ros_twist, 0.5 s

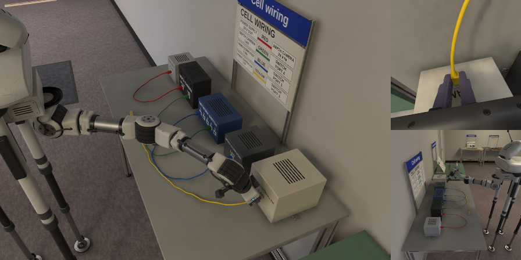R 844 -482 59, 50 1 -86, -2 100 0, 14. Base. Camera 377 -1055 999, 29 70 -66, 92 -38 0

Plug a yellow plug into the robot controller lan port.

twist: {linear: {x: -0.004, y: 0.001, z: -0.001}, angular: {x: 0.00, y: 0.00, z: 0.00}}
gripper: {position: 0.000}
cmd_vel: {linear: {x: 0.000, y: 0.000}, angular: {z: 0.000}}
